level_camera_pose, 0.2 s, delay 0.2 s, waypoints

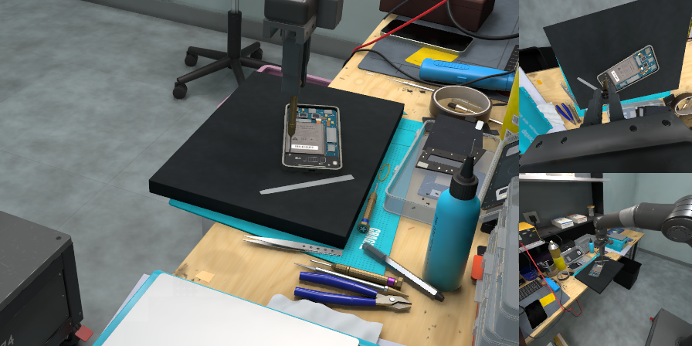R 55 398 767, -1 100 1, 35 -1 94, 13. Camera 532, 2 57 82, 100 -4 0
R514599442499600501535499594013

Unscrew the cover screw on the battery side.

R514600442500600500538500593009
